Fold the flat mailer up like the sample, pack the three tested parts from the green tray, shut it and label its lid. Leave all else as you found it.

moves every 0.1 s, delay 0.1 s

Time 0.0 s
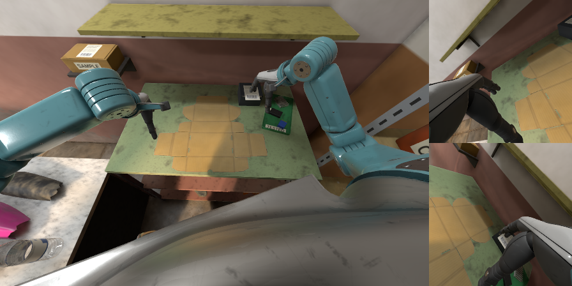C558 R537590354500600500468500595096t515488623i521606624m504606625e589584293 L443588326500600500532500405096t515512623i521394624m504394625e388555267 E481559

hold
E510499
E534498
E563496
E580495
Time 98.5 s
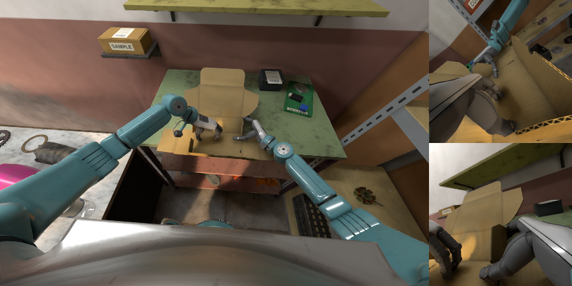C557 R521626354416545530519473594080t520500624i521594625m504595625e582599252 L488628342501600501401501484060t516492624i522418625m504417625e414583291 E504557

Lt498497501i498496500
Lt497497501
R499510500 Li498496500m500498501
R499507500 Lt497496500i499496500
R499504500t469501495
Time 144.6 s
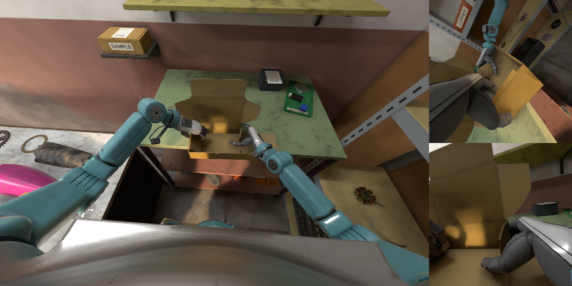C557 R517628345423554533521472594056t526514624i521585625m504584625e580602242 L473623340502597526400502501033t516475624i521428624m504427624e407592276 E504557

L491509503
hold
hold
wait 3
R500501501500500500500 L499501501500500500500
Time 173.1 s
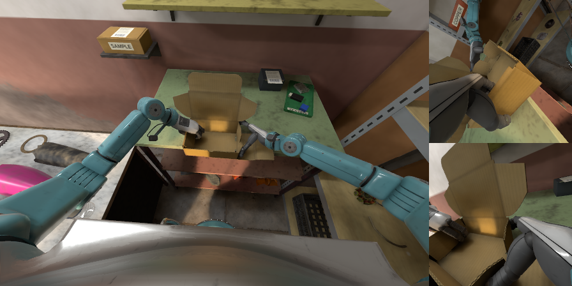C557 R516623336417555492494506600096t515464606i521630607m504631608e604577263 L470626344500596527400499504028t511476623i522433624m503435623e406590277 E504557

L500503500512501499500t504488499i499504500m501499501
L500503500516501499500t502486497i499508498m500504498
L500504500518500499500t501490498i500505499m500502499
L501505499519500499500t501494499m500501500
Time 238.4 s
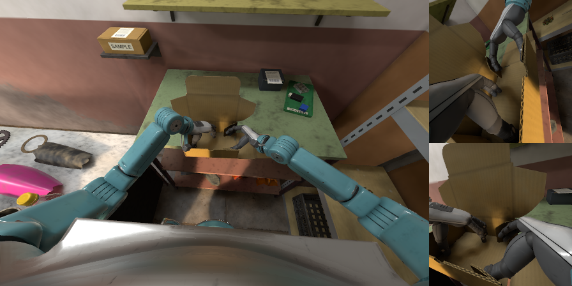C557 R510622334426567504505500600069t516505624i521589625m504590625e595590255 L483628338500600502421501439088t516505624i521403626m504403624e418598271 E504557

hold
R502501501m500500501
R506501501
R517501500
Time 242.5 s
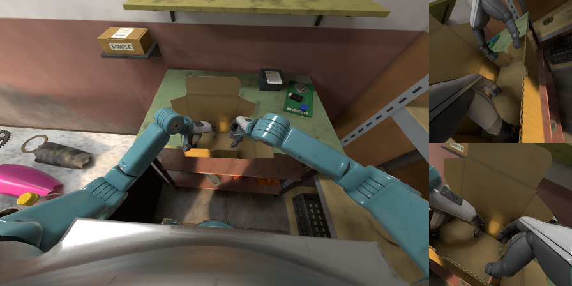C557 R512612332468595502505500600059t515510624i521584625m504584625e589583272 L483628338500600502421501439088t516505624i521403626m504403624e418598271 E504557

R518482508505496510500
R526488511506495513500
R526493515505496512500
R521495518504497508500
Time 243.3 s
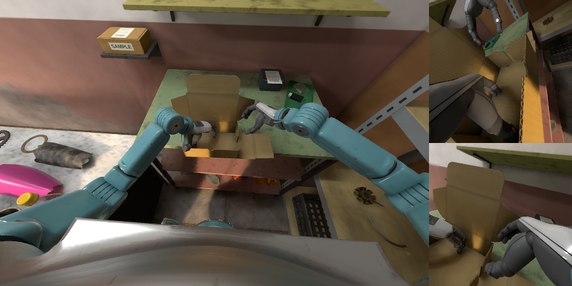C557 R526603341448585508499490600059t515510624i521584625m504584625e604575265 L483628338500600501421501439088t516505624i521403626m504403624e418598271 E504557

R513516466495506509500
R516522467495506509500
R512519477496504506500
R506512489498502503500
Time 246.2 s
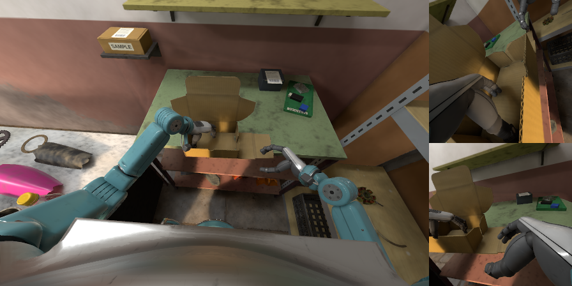C557 R542620307421557523526498596059t515510624i521584625m504584625e583597201 L483628338500600501421501439088t516505624i521403626m504403624e418598271 E504557

R515525479502509514500
R514528485502507511500e506489484
R511531494501505506500
R508531503500502503500
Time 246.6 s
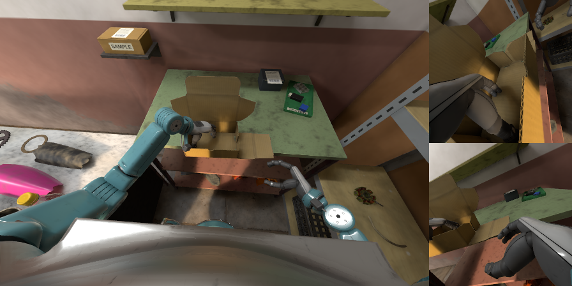C557 R547630300416544533536500593059t515510624i521584625m504584625e585592193 L483628338500600502421501439088t516505624i521403626m504403624e418598271 E504557

R504522513
R502512519500500500500
R500502521
R499494520500500499500
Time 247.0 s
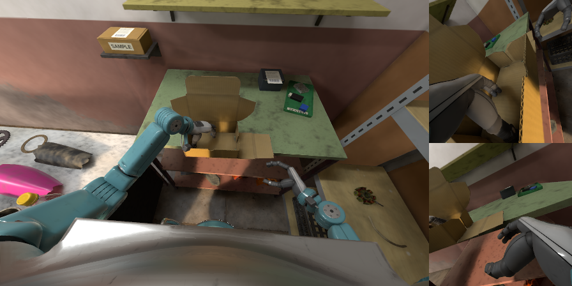C557 R549637306416542534537500593059t515510624i521584625m504584625e582597199 L483628338500600502421501439088t516505624i521403626m504403624e418598271 E504557

R498483515501498498500
R497474511503495496500
R497473509506491494500
R498476508508487492500
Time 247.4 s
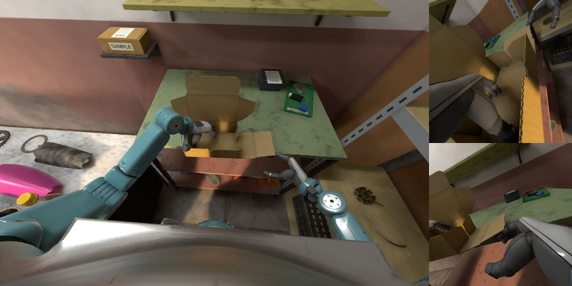C557 R548628311416545530530494595059t515510624i521584625m504584625e589595204 L483628338500600502421501439088t516505624i521403626m504403624e418598271 E504557

R499479509509486492500
R499481511509486492500
R498483511509486491500
R497484511509486491500
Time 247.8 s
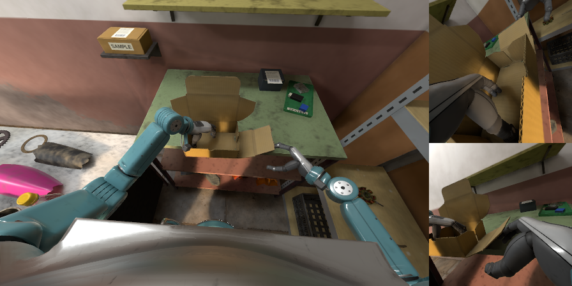C557 R548620314417553519508478597058t515510624i521583625m504584625e595594211 L483628338500600502421501439088t516505624i521403626m504403624e418598271 E504557

R496485512509486491500
R495486513509486491500
R494487513509486491500
R494488512509486491500
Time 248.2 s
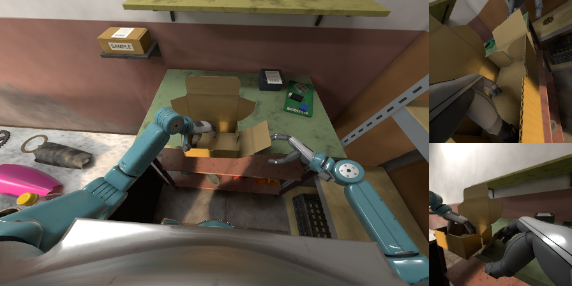C557 R546614318421560511488467594058t515510624i521583625m504584625e598594219 L483628338500600502421501439088t516505624i521403626m504403624e418598271 E504557

R493489512509486491500
R491490512509486491500
R489491512509486491500
R489492511509486491500i500502500
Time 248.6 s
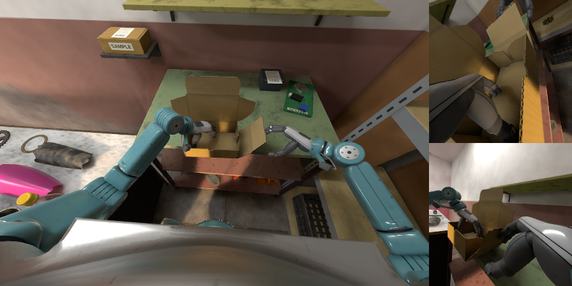C557 R543610323429571503461457582058t515510624i521583625m504584625e600592233 L483628338500600502421501439088t516505624i521403626m504403624e418598271 E504557

R489493511509486491500
R488493511509486492500
R487494510508486492500
R486495509508487491500
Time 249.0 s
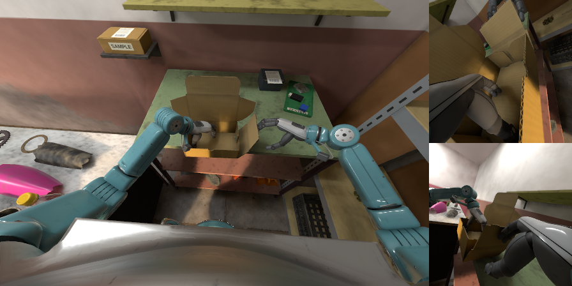C557 R539607327439579499440454565059t515510624i521584625m504584625e599591245 L483628338500600502421501439088t516505624i521403626m504403624e418598271 E504557

R487496509509487491500
R488497509508488492500
R491498506505492495500
R495500504503496497500i500501501
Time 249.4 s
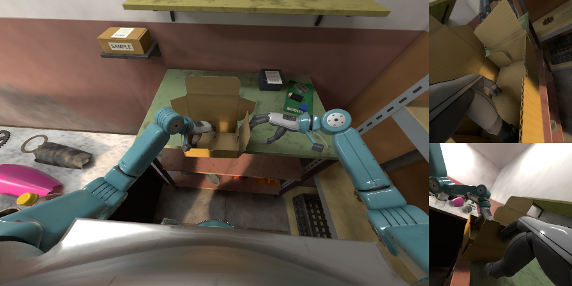C557 R534605329447585499426455550059t515510624i521584625m504584625e597589253 L483628338500600502421501439088t516505624i521403626m504403624e418598271 E504557

hold
hold
hold
R498500502500499499500
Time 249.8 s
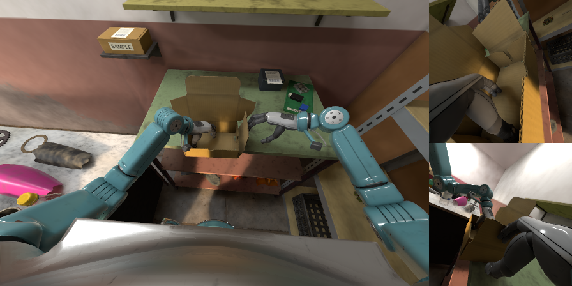C557 R534605330449586500424455547059t515510624i521584626m504584625e597589255 L483628338500600502421501439088t516505624i521403626m504403624e418598271 E504557

R496500502501497498500
R492500504504493496500i500501499
R488501505506490494500
R484501506508488492500i500501499
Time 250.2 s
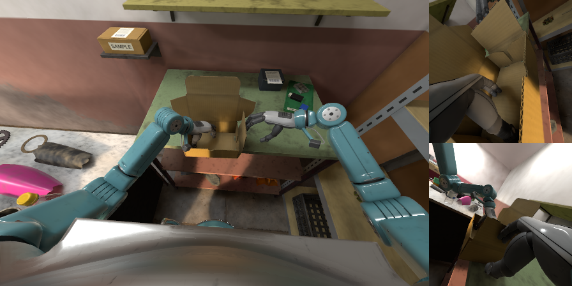C557 R532605331453588500419457540059t515510624i521584626m504584625e596588257 L483628338500600502421501439088t516505624i521403626m504403624e418598271 E504557

R482501507508487492500
R479503507508487492500
R477507506508489492500
R476514504505493495500
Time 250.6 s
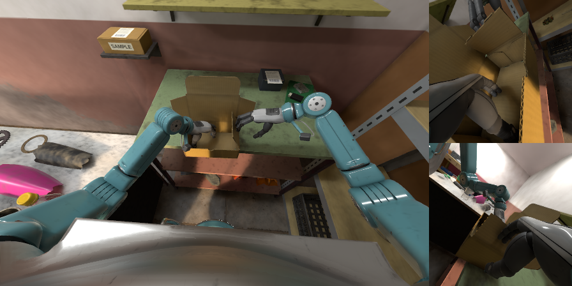C557 R523606333464593504408464517058t515510624i521582625m504584625e590586268 L483628338500600502421501439088t516505624i521403626m504403624e418598271 E504557

R477520503502496497500
R483517502
R491511502i500502501
R498506502500500500500i500500501m500501501
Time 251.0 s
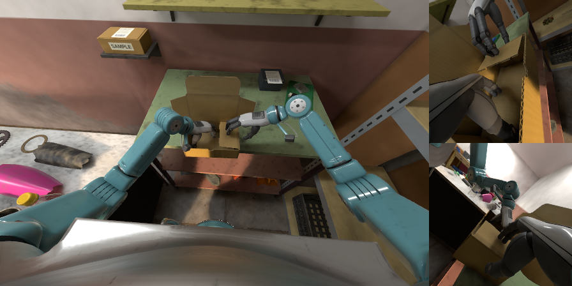C557 R517612334466594504407466513059t515510624i521585625m504583625e586588269 L483628338500600502421501439088t516505624i521403626m504403624e418598271 E504557

Ri500499500
R499502501
hold
Rm499500501
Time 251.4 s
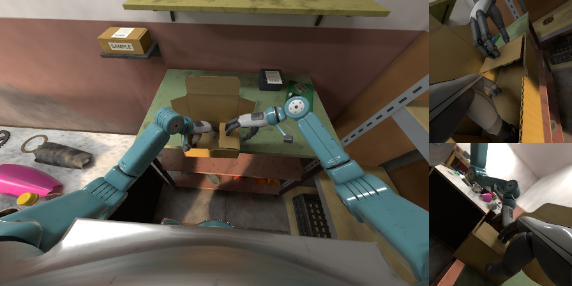C557 R516613334466594504407466513059t515510624i521584625m504584625e585588269 L483628338500600502421501439088t516505624i521403626m504403624e418598271 E504557

Rt500502500i500498500m500499500
R499502502500500499500t500505500i500495500m500495500
R498502503501500498500t500505500i500495500
R496505504503501496500t500505500i500495500m500495500
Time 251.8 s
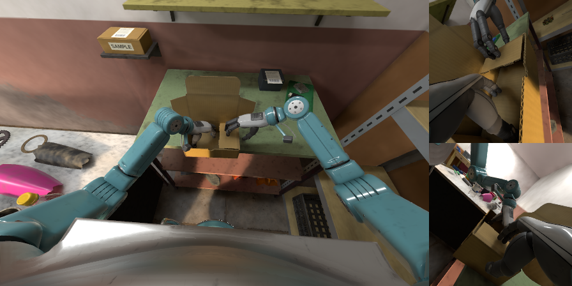C557 R516613334467594505407467512052t515514624i521580625m504581625e585588270 L483628338500600502421501439088t516505624i521403626m504403624e418598271 E504557

R493508505505501493500t500504500i500495500m500495500
R492511507506501491500t500504500i500495500m500495500
R494511509506500490500t500504500i501500500m500501500
R497513510506500490500i500502500m500502500
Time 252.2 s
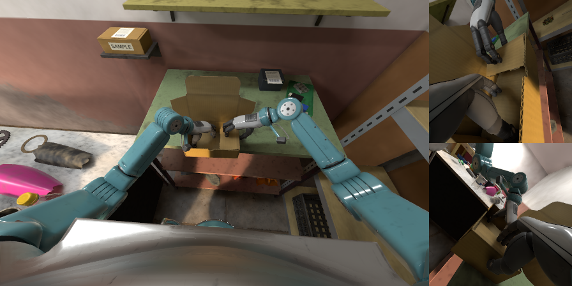C557 R514616336476596512404475511043t515518624i521575625m504577625e584588270 L483628338500600502421501439088t516505624i521403626m504403624e418598271 E504557

R499514511506500490500t500505500i500496500m500497500
R499515509506500490500
R500515507506500490500i499494499
R501514505505500491500t499506499i499495499m500497499
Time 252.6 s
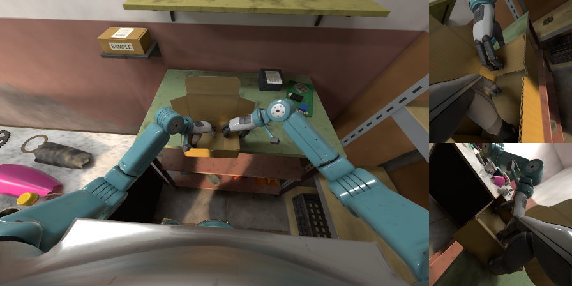C557 R514621340490597521401488509039t516520624i522572625m504575625e582587273 L483628338500600502421501438088t515505624i521403626m504403624e418598271 E504557

R501512503503500492500t499507499i499496500m500497500
R502509502502500494500t500508498i500496500m500497499
R502507502501500495500t500508499i500496500m500497500
R503506502t500508499i500496500m500496500
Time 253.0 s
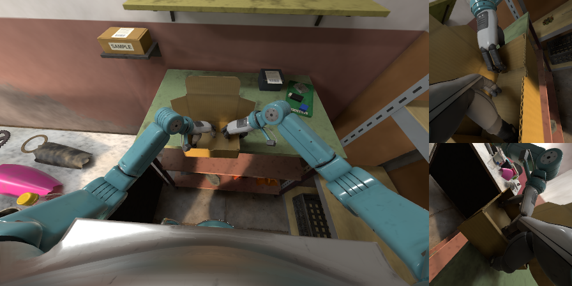C557 R515624341501597526400499509028t516526623i521567624m504571625e581587273 L483628338500600502421501438088t515505624i521403626m504403624e418598271 E504557

R503505501t500508499i500496500m500497500
R504505501t500509498i500494499m500496499
R504505502t500509498i500491498m500496499
R505505502t501510498i500489498m500496499
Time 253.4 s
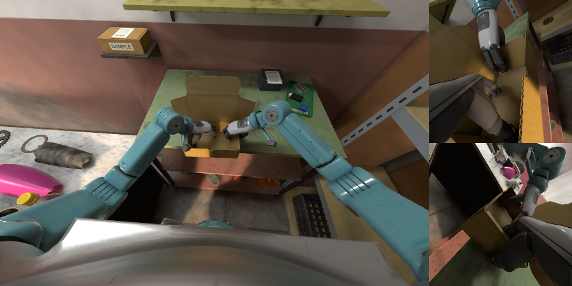C557 R516624341502597526400499508023t516529623i521567625m504568624e582587273 L483628338500600502421501439088t516505624i521403626m504402624e418598271 E504557

R505505502500500499500t501510498i500489497m500496499
R505505501t501510498i499488497m500495499
Rt500511497i499487496
Rm500495498
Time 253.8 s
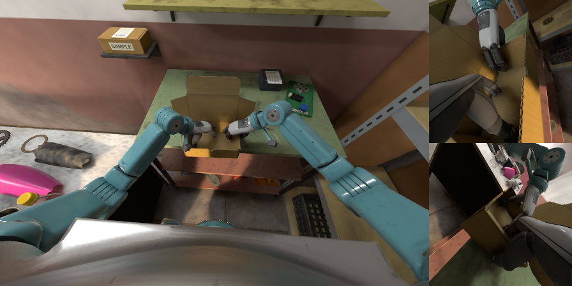C557 R517624340501596526400499508021t515531623i521567625m504567625e582587273 L483628338500600501421501439088t516505624i521403626m504402624e418598271 E504557

R504505502t501512496i500486496m500494498
Rt501513496i500485496
Rt501514496
Rt501515495i499484495m500493498
hold
R505506502t501516494i499482494m500493497
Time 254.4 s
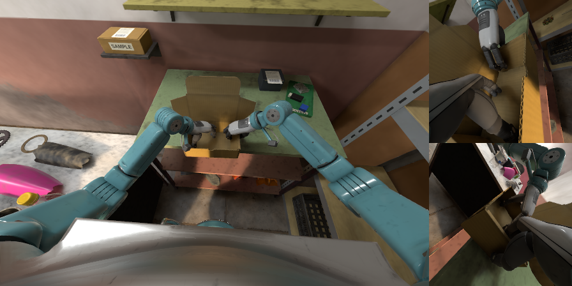C557 R517624340501596526400499508020t516532623i521567625m504567625e582587273 L483628338500600501421501439088t516505624i521403626m504402624e418598271 E504557

R506506502
R508507501t501518494i499481494m500492497
R509507501
Rt502519493i499479493m500491497
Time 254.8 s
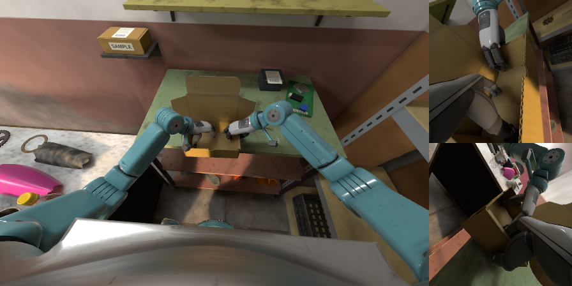C557 R517624340501596526400499508019t516533622i521567625m504567624e583587273 L483628338500600501421501439088t516505624i521403626m504402624e418598271 E504557

hold
R508507502t502519493i500477492m501490496
Rt502520492m501489496
Rt502521492i499476491
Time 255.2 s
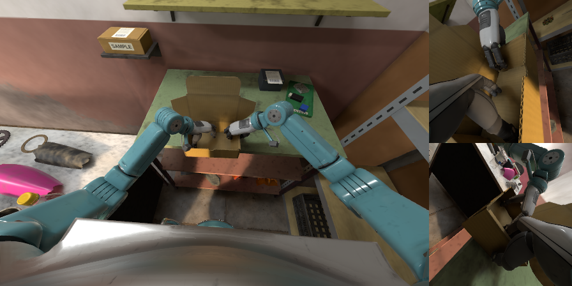C557 R518624340501596527400499508018t516534622i522567625m504567624e583587272 L483628338500600501421501439087t516505624i521403626m504402624e419598271 E504557

R507507501
Rt502519492
Rt502521491i499479492m500490497
Ri499480492m500491497
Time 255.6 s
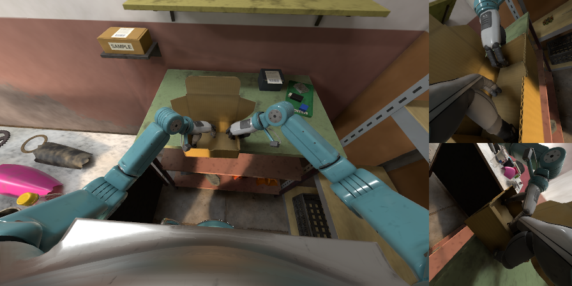C557 R519625340502596526400500508004t516541620i520559623m505561622e583587272 L483628338500600502421501439088t516505624i521403626m504403624e418598271 E504557

Rt501511496i500489496m500495498
R502504502t501501499i502499499m500500499
R501503503499500500500t502500500i503502500m500502500
R498501503498500501500t501499500i501502500m500502500
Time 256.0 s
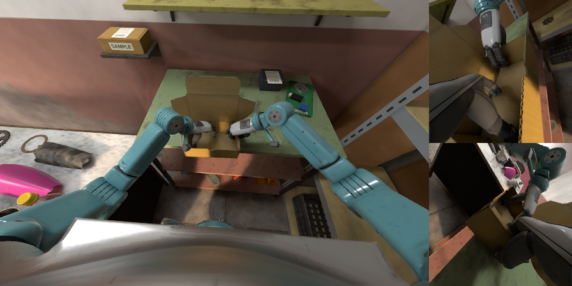C557 R519625340502596526400500508005t515540621i519559623m504560623e583587272 L483628338500600501421501439088t516505624i521403626m504402624e418598271 E504557

R496500503497500501500t500499500m500502500
R494502504496500501500
R494504504496500501500
R495506504495500501500i500499500m501500500
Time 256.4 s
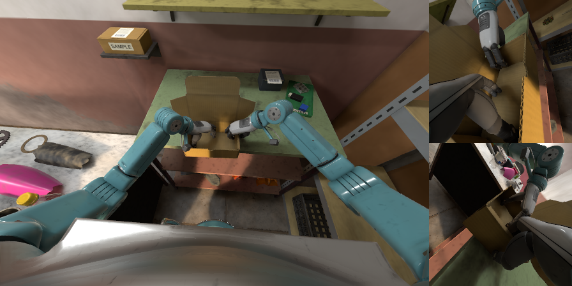C557 R518625341501598522400499508012t516535621i520561623m504563623e581586274 L483628338500600502421501438088t515505624i521403626m504403624e418598271 E504557

R496507504496500501500t499504499m500499500
R496507504497500501500
R497506503t499506498
hold
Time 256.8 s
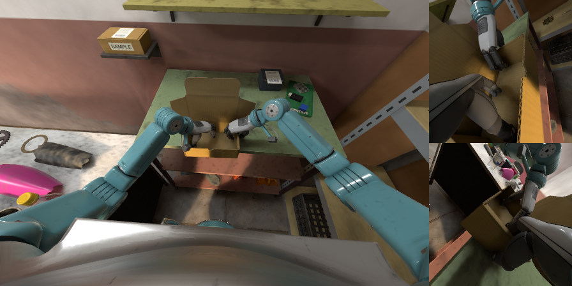C557 R517626342501598518400499508012t516534622i520560623m504562623e580586276 L483628338500600502421501438088t515505624i521403626m504403624e418598271 E504557

Rt499507498
hold
Rt499507499
Rt499492503i501502502m500500502
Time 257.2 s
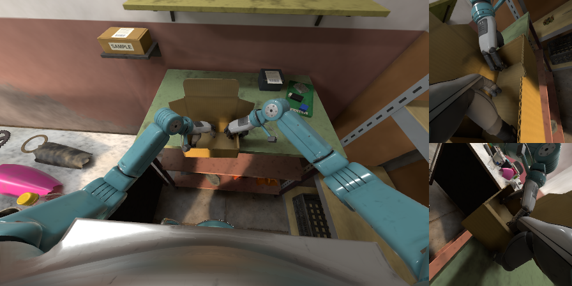C557 R517627342500598518400499508010t515537621i520560623m504562623e579586276 L483628338501600502421502438091t516508624i521403626m504402624e418598271 E504557

Rt500490504m500500503
Ri501500502m500499502
Ri500497501m500497501
Rt500498500i500496500m500495500
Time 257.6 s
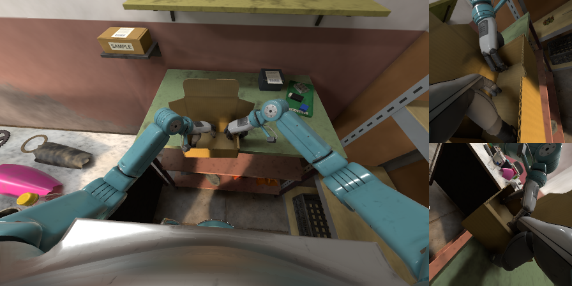C557 R517627342500598518400499508019t515528624i521561625m504562625e579586276 L483628338501600502421502438092t516509623i521403626m504401624e418598271 E504557

Ri500494500m500495500
Ri500494500m500495500
Ri500494500m500495500
Rt500503500i500497499m500499499
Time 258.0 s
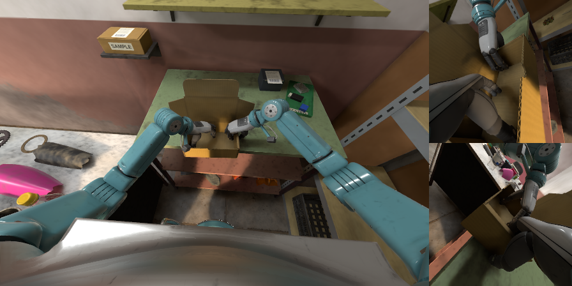C557 R517627342500598518400498508015t515527624i521556626m504557626e579586276 L483628338501600502421502439092t515509623i521403626m504401624e418598271 E504557

Rt501515497i499491496m500496498
Rt503527491i499484492m500493496
Rt504534484i498477488m501489494
Ri498478488m501489494
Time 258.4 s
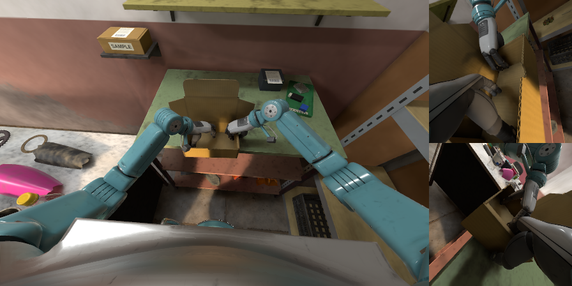C557 R517627342500598518400498508004t516534623i523552625m504554625e579586276 L483628338501600502421502439092t515509623i521403626m504400624e418598271 E504557

Rt504532485i496476488m501487494
Ri497475487
hold
R501501501t504532484
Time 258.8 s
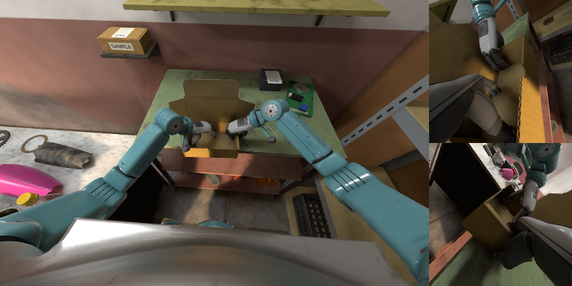C557 R517627342500598518400498508003t516534623i521552625m507553625e579586276 L483628338501600502421502439093t515509623i521403626m504400624e418598271 E504557

R502501501
hold
R503501501
hold
R504501501 Lt500494501m500502501
R504501501500500501500
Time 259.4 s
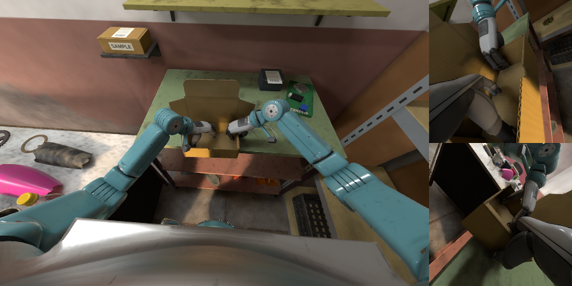C557 R517627342499598517400498508003t516535623i521552625m507553625e580586275 L483628338501600502421502439093t515509623i521403626m504400624e418598271 E504557

R505501502500500502500
R505500502500500503500
R505500502500501503500
R505499502500501503500
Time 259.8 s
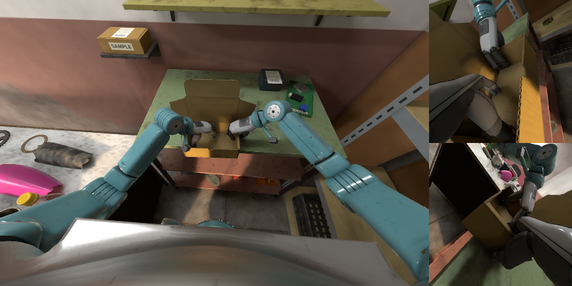C557 R517627341496598518400495508003t516535623i521553625m507554625e580586274 L483628338501600502421502439092t515508623i521402626m504399624e418598271 E504557

R506499502500500502500t505531485m498486492
R506499502500500502500
R506498502501500503500 Lt499496501
R505498503m504488493
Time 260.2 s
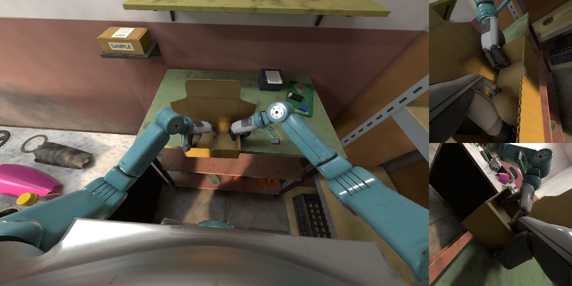C557 R518627341492598517401491508003t515535623i521553625m501554625e581587273 L483628338501600502421502439091t516507624i521402626m504399624e418598271 E504557

R504498504501501501500
hold
Rt504531485i497474486m500486492
hold
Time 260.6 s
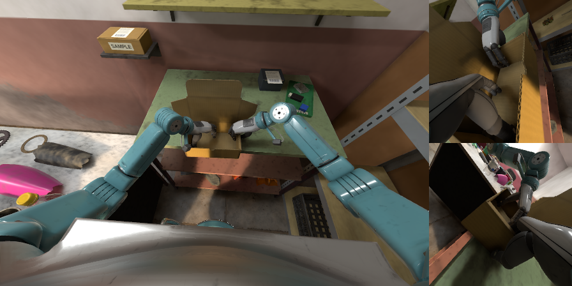C557 R519627341490598518401488508003t516536623i521553626m506554625e582587272 L483628338501600502421502439092t517507624i521402626m504399624e418598271 E504557

R502498502
hold
hold
hold
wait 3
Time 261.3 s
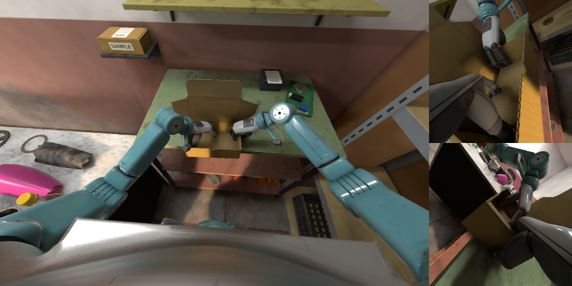C557 R519627341490598518401488508003t515535623i522553626m503554625e582587272 L483628338501600502421502439092t517507624i521402626m504399624e418598271 E504557

R500501501500500500500
hold
hold
hold
R500501501
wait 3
R501500502t504526489i497478488m502488493
R501499503t501511496i499490496m501495497
R500499503t500499500i500501500m499500500
Rm498501500
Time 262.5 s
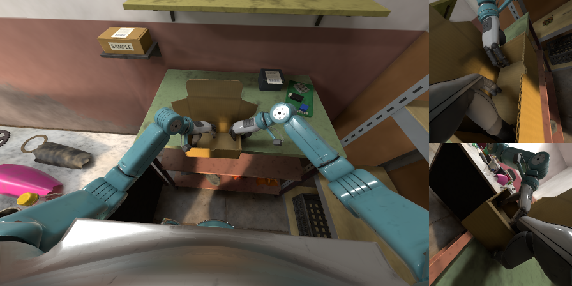C557 R519627341490598518401488508004t516535623i522553626m505554625e582587272 L483628338501600502421502439092t517508624i521402626m504399624e418598271 E504557

R499498502t500499500i499501500m499501500
R499496501t500498500i500501500m500502500
R499493501t500496500i500504499m500504499
R500491501t500490500i500517499m500511499
